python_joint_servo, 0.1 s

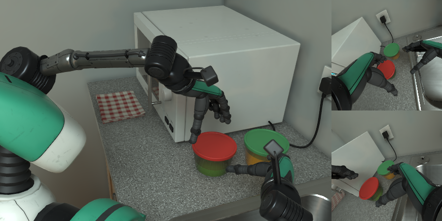R joints 93 133 -65 134 133 -26 47, 442 -371 127, 52 74 -42, 82 -57 0, 96, tips 15 -12 123, 21 106 124, 4 106 125, -13 107 122, -28 105 102. L joints 150 -12 -84 67 99 -77 69, 433 -269 192, -4 -16 -99, -94 35 -2, 96, tips 15 11 123, 21 -104 125, 4 -104 126, -13 -105 122, -28 -103 103. Torso joints 119. Camera -150 -443 603, 77 38 -52, 45 -89 1
right.servo_j([1.630, 2.323, -1.126, 2.335, 2.328, -0.460, 0.815])
right.gripper.move(0.096)
right.move_thumb(0.015, -0.012, 0.123)
right.move_index(0.021, 0.106, 0.124)
right.move_middle(0.004, 0.106, 0.125)
right.move_ring(-0.013, 0.107, 0.122)
right.move_little(-0.028, 0.105, 0.102)
left.servo_j([2.614, -0.217, -1.473, 1.168, 1.723, -1.341, 1.198])
left.gripper.move(0.096)
left.move_thumb(0.015, 0.011, 0.123)
left.move_index(0.021, -0.104, 0.125)
left.move_middle(0.004, -0.104, 0.126)
left.move_ring(-0.013, -0.105, 0.122)
left.move_little(-0.028, -0.103, 0.103)
torso.move(0.119)

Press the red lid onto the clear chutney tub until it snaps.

finish()
